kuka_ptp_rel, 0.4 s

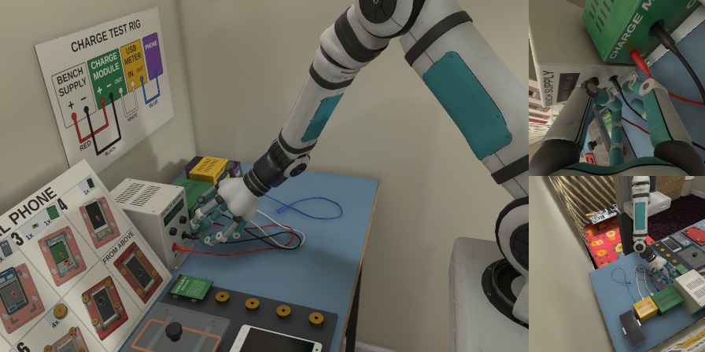R joints 32 40 109 94 41 78, 683 -181 64, 69 33 -64, -72 33 -61, 25, tips 0 -1 128, 23 -4 148, 19 25 142, -17 23 146, -21 -7 147. Torso joints 647. Base. Camera 272 520 647, 30 -81 -50, -94 -33 -4

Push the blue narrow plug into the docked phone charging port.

PTP_REL {A1 3.54, A2 -5.50, A3 5.04, A4 -3.63, A5 1.83, A6 0.80}
GRIP(23.0)
SET_index({index_x -0.7, index_y -1.0, index_z -0.6})
SET_middle({middle_x -1.2, middle_y -1.2, middle_z 2.4})
